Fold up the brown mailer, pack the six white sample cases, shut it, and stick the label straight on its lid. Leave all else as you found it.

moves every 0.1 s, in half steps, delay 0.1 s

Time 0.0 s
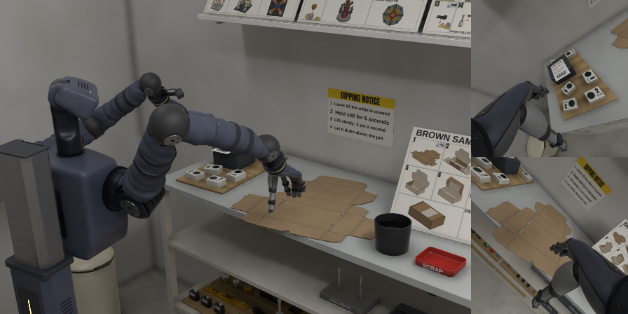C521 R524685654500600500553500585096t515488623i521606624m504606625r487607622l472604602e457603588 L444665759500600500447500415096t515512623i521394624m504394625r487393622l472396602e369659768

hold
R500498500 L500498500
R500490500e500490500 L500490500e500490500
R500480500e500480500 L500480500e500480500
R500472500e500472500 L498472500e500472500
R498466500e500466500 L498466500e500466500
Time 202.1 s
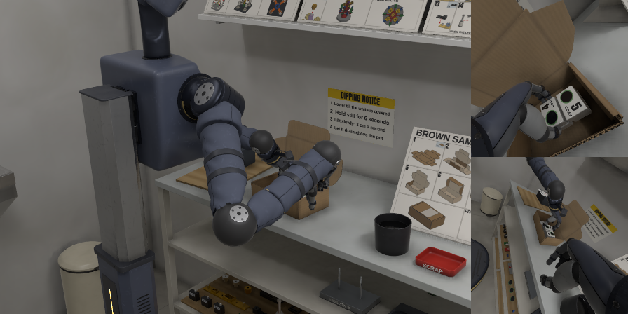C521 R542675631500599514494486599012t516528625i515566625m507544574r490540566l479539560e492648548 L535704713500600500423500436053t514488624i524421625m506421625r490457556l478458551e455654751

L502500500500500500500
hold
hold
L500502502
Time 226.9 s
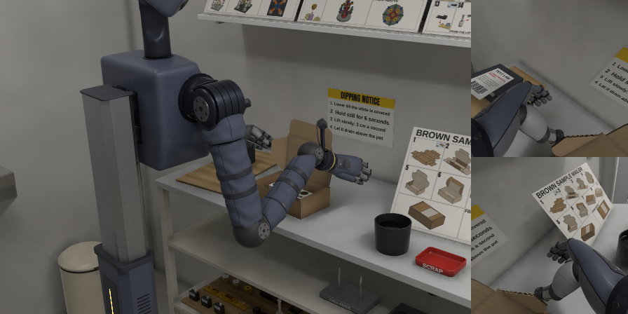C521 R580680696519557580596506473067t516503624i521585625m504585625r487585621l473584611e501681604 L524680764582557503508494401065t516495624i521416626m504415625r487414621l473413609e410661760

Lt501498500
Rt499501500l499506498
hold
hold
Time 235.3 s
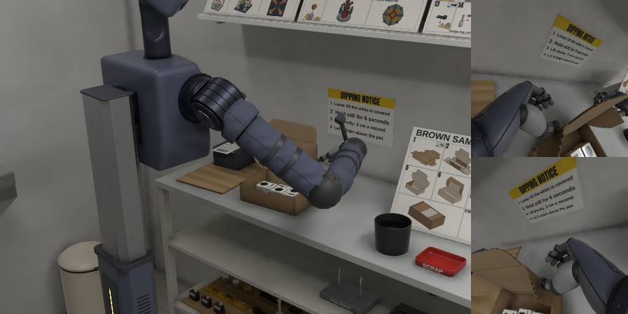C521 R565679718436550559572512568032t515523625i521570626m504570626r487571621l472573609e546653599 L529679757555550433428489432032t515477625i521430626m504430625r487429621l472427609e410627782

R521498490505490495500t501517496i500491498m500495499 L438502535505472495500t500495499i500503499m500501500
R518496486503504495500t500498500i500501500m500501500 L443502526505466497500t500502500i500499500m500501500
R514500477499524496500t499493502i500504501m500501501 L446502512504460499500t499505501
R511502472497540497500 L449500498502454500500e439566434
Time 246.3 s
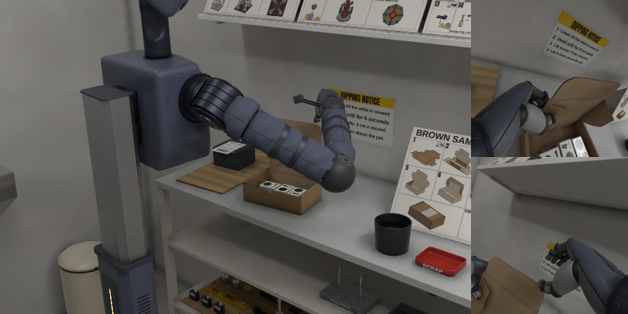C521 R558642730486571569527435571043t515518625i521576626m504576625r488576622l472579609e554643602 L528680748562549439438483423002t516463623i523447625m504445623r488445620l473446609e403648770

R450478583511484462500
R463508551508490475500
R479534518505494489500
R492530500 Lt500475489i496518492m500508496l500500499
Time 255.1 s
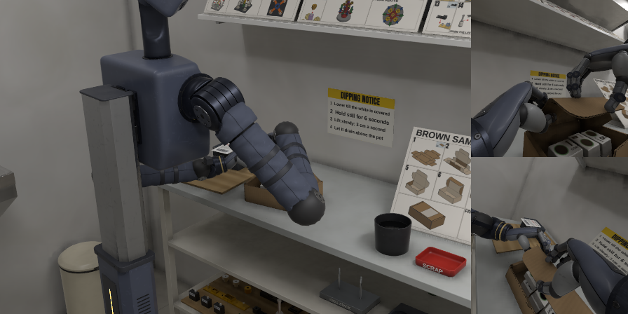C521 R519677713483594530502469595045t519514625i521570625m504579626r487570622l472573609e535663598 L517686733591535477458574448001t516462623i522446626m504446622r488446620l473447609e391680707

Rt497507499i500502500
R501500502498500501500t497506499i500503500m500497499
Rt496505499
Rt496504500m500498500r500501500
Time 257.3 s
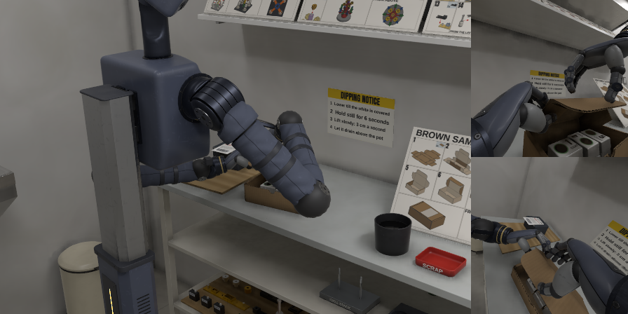C521 R519674713478595523503477597053t514513625i521581626m504581625r487581622l472584609e540661604 L517687733591536477458574448001t516463623i522447625m506447622r488446620l473447609e390680706

R501506502503496488500t501510500i500490500l500490500
R501508502504496482500t500505500i500495500m500495500r500495500l500496500
R501508502507496481500t500504500i500496500m500495500r500495500l500497500 Lm504512494
R501508502507496481500t500503499m500499500r500495500
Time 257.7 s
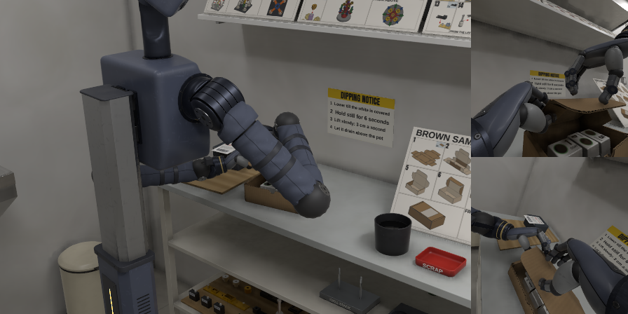C521 R519675714486596525498474597039t515520625i521573626m504575625r487576622l472576609e539661604 L517686733591536477458574448001t515463623i522447625m501447622r488446620l473447609e390680706

R500510502505494481500t501515496i500491498m500497499
R500508502504494484500t500501500i500499500m500498500 Lt501466482m500513492
R502504500502498492500
R502502500t499492502i500504501
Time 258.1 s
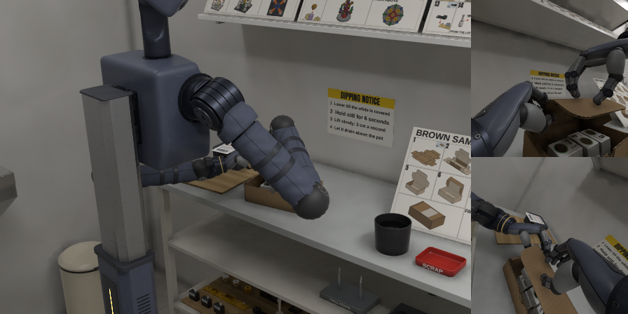C521 R520677714497596528491471595028t516528624i521569625m504572625r487572622l472574609e539662603 L517687733591536477457574448001t515463623i522447625m506447622r488446620l473447609e390680706

Rt499495501
Rt499496500
hold
L500504502t500475489i498519491m500509495r500501500
L492508500501494496500t500492498i499506498m500503499
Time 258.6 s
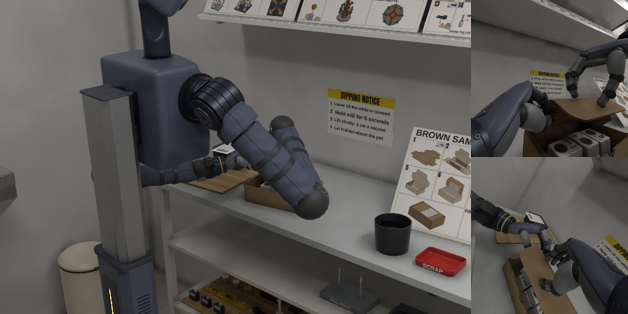C521 R520677714497596528491472595035t515521625i521571626m504572625r487572622l472574609e538662603 L517687733590536477457574448001t515463623i522447625m505447622r488446620l473447609e390680706

Rt500501500 L484510500504490493500t500501500i501499500m500499500r500499500l500499500
L479512503503492495500t500502500i501498500m500498500r500498500l500498500
Rt500502500 L475510511t500503499i501497499m500497499r500497499l500497500
L472508516t500504499i500496499m500497499r500496500l500494500
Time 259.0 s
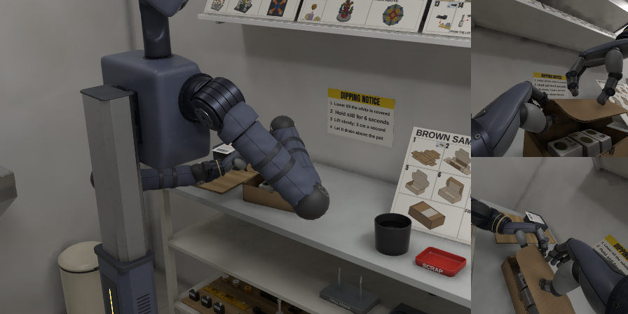C521 R520677714497596528491472595035t515521625i521571626m504572625r487572622l472574609e538662603 L514688733593533482463577448006t515465624i522444626m506444623r488444621l473446609e391680699

Rt500501500 L468504521t500507500i500489499m499490501r500491500l500491500
L465498525t500507501i499489499m499488502r500491500l500492500
L462488532498502500500m498490502r500494501l499491500
L456478539498504501500t500500501i499499500m499499501
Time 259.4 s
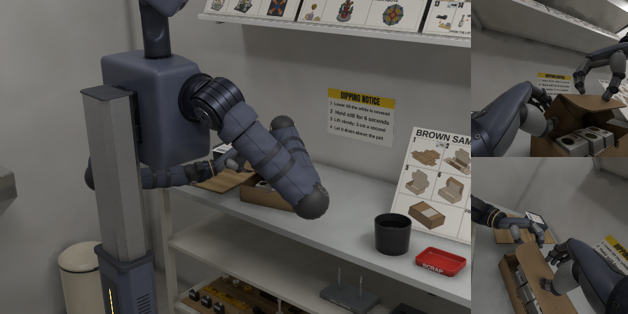C521 R520677714497596528491472595034t515522625i521571626m504572625r487572622l472574609e539662603 L508689738593533482463577447024t515473624i522434625m505434624r488435621l473437609e386678700

L450468546499506506500i500502501m499503501r500500501
L450464548499506506500t500498500e446470555
L455466545499506504500m500502500
Rt501500500 L474480525i500501500
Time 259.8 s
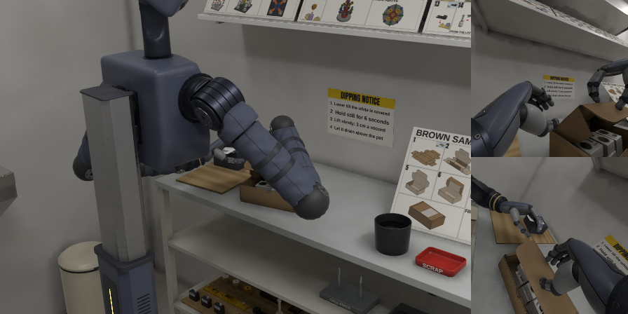C521 R520677714497596528491471595034t515522625i521571626m504572625r487572622l472574609e539662603 L497682747591535478459575448026t515473625i521433625m504433626r488433622l472431609e374673711

hold
hold
hold
hold
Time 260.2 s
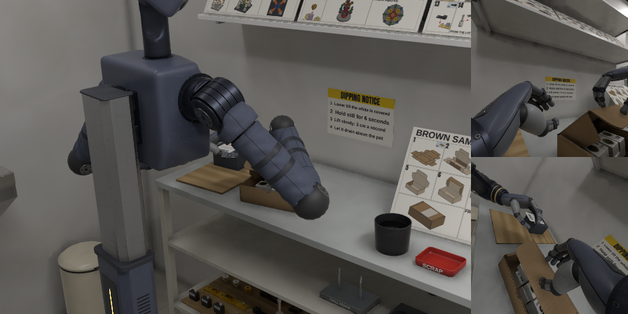C521 R520677714497596528491471595034t515522625i521572626m504572625r487572622l472574609e539662603 L493680750590536477457574449024t515473625i521434626m504434625r488433622l472431609e371670715

Ri499499499
hold
Rt499500500 L501502502
hold
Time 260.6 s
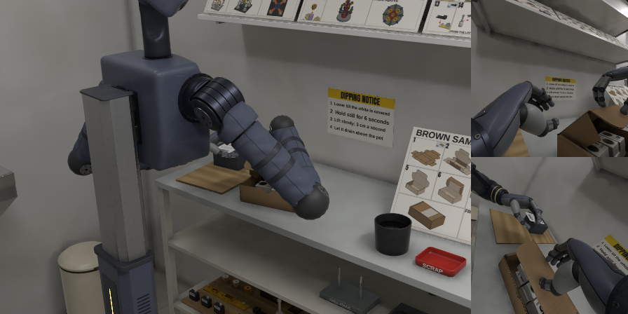C521 R520677714497596528491472595034t515522625i521571625m504572625r487572622l472574609e539662603 L493680750590536477457574449024t515473625i521434626m504434625r488433622l472431609e371670715

L500500500
hold
Ri501499501 Li500499500m500499500l500499500
L504496509485500511500t500509500i500491500m500491500r500491500l500491500
L511490521461500528500t500517500i500483500m500483500r500488500l500483501
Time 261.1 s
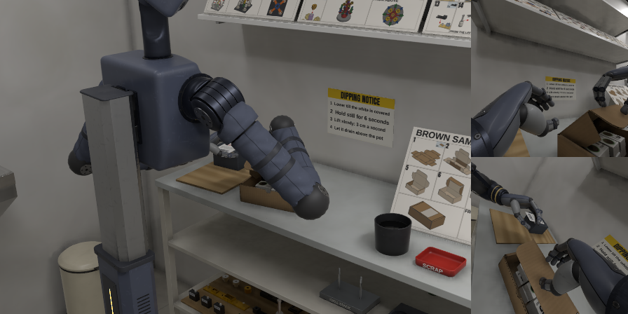C521 R520677714497596528491471595034t515522625i521571625m504572625r487572622l472574609e539662603 L494680750590537476456573447025t515473625i521433626m504433625r488433622l472430609e371670715

L516486528448500537500t500524500i500477500m500481501r500482500l500482500
L515488532445500541500t500526500i500475500m500477501r500477500l501482497
L512490529448500537500t500524498i500477498m500476499r500477500l501485495
Ri500501500 L511492525455500533500r500484499l500487494
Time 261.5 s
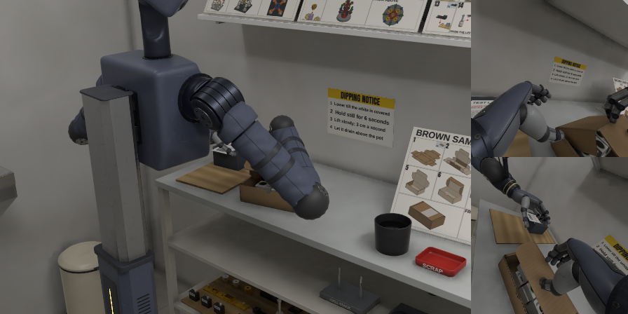C521 R520677714497596528491471595033t515522625i521570626m504572625r487572622l472574609e539662603 L496678756579547459442534426082t515502625i521404626m504407627r488408623l472407608e367655744

L511492521462502530500m500491499r500490499l499491496
Ri500502500 L510494517474504523500
L509498514488506516500r500497500
L510498509493510513500
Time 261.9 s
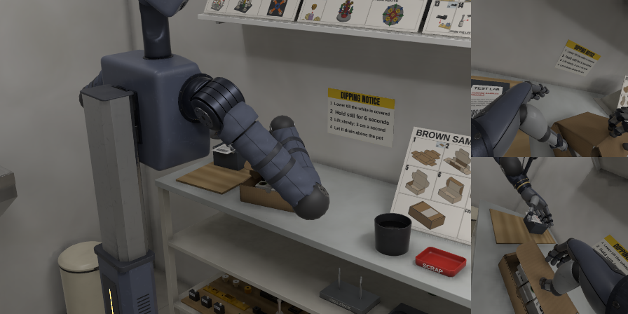C521 R520677714497596528491471595034t515522625i521571625m504572625r487572622l472574609e538662603 L498676759569549446437503423096t515512623i521394624m504394625r488394622l472396602e373633767

L510498509497510512500
L515498508509516506500
Ri500501500 L520502503520526501500
L523502499529530499500
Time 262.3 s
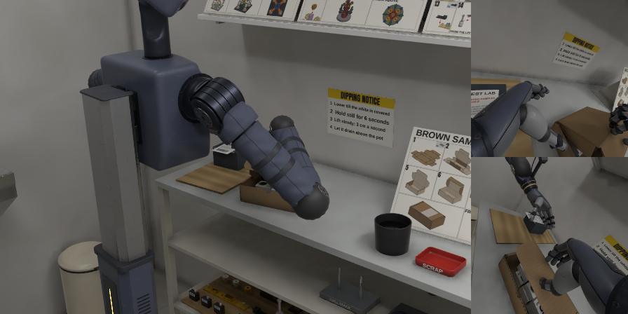C521 R520677714497596528491471595034t515522625i521571625m504572625r487572622l472574609e539662603 L501676761559554440429500430096t515512623i521394624m504394625r488393622l472396602e380623775

L525502498535534498500
Rt501500500 L528504496540540497500
L529504499542542496500
L531504497544544496500
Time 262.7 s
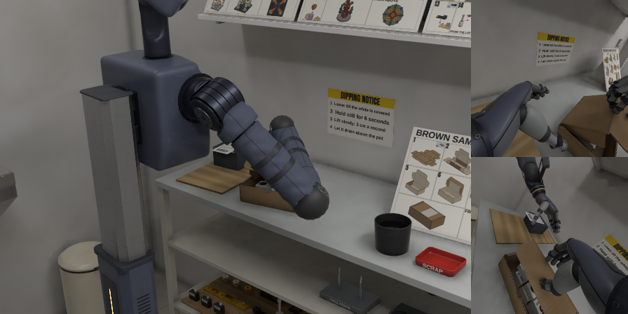C521 R520677714497596528491472595034t515522625i521571625m504572625r487572622l472574609e539662603 L506678760544569443413518455096t515512623i521394624m504394625r488393622l472396602e393613782

L532504495544544496500
L530504493544544496500
L530506493545544494500
L530506493545544494500
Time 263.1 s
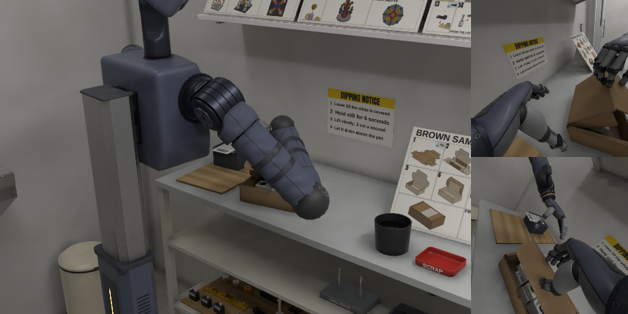C521 R520677714497596528491471595034t515522625i521572625m504572625r487572622l472574609e539662603 L512679760529585457405530495096t515512623i521394624m504394625r488393622l472396602e408604786

L530506493544544496500
L530508493542542496500
L531518489536536496500
Ri499500500 L535532483530528497500
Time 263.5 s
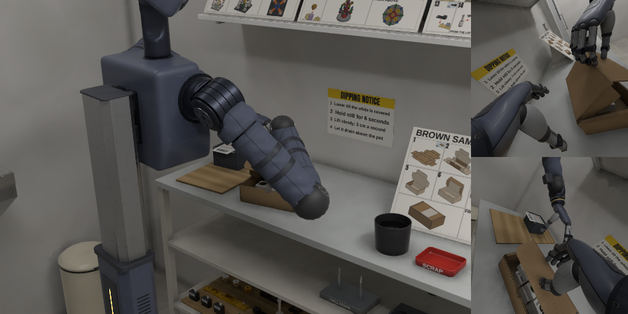C521 R520677714497596528491471595034t515522625i521572625m504572625r487572622l472574609e539662603 L519682759522595479411528536096t515512623i521394624m504394625r488393622l472396602e422598786

Rt499500499 L542552477519518496500
L548568472509508498500
Rt499500500 L548576470
L545572467
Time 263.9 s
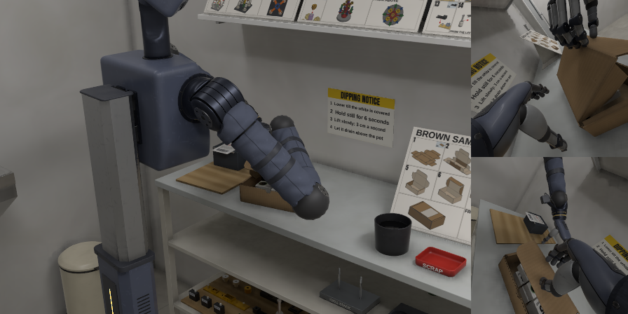C521 R520677714497596528491471595034t515522624i520572625m504572625r487572622l472574609e539662603 L528694754521597488416524549096t515512623i521394624m504394625r488393622l472396602e436604783

L530556468
Rt501500500 L513538470
Ri501499500 L498518473
L489506475
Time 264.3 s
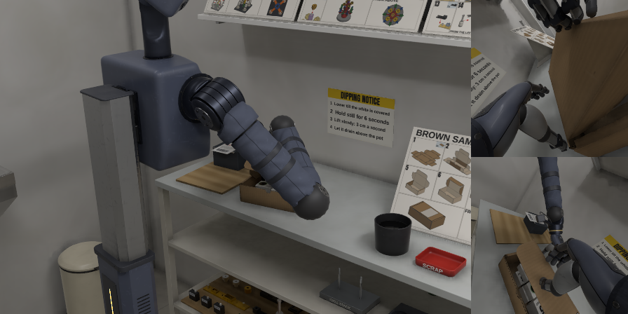C521 R520677714497596528491471595034t515522624i520572625m504572625r487572622l472574609e539662603 L534706748521597488416524549096t515512623i521394624m504394625r488393622l472396602e444615779

L489500485
hold
hold
hold
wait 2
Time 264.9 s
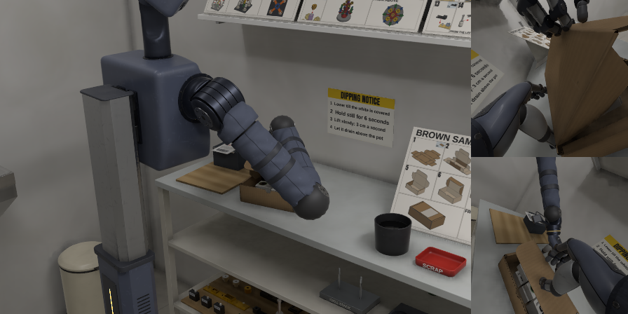C521 R520677714497596528491471595034t515522624i521571625m504572625r487572622l472574609e539662603 L532706745521597488416524549096t515512623i521394624m504394625r488393622l472396602e443615779

hold
hold
hold
Ri499499500
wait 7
Ri501500500
hold
hold
Ri500500501
hold
hold
hold
hold
Ri500500499
hold
hold
hold
hold
R494504499516498502500
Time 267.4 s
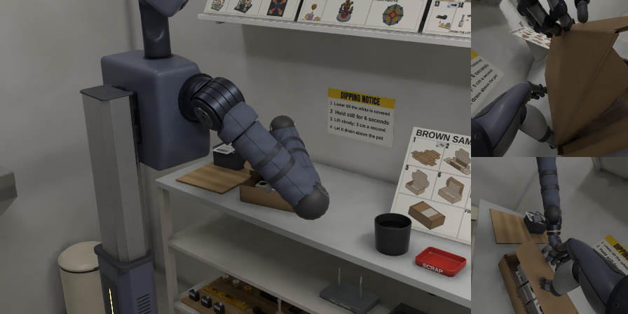C521 R520677714497596528491471595034t515522624i521571625m504572625r487572622l472574609e539662603 L532706745521597488416524549096t515512623i521394624m504394625r488393622l472396602e443615779

R489506495532494503500
R487508493538494503500
R489508495540494503500
R493512496540496505500
